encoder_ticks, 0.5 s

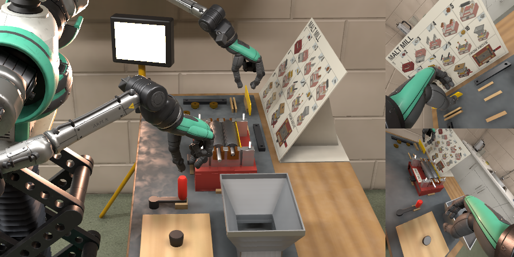R joints -27 82 44 132 89 -63 3, 415 -270 203, 0 0 -100, 82 57 0, 18, tips 15 31 124, 23 63 125, 6 64 125, -10 40 66, -21 39 60. L joints 116 59 -120 98 67 -47 52, 602 278 127, 0 -1 -100, -100 0 0, 22, tips 15 -28 125, 23 -66 125, 6 -65 125, -10 -41 66, -21 -39 59. Torso joints 216. Base. Camera 385 -1299 858, 3 87 -49, 100 -4 0
1739,2985,2544,3550,3055,1337,2082,18,15,31,124,23,63,125,6,64,125,-10,40,66,-21,39,60,3369,2718,687,3168,2815,1519,2637,22,15,-28,125,23,-66,125,6,-65,125,-10,-41,66,-21,-39,59,216,0,0,2048

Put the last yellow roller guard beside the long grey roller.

1740,2984,2547,3551,3057,1334,2081,18,15,31,124,23,63,125,6,64,125,-10,40,66,-22,39,60,3333,2744,654,3058,2887,1615,2492,22,15,-28,125,23,-65,125,6,-65,125,-10,-41,66,-22,-39,60,215,0,0,2048
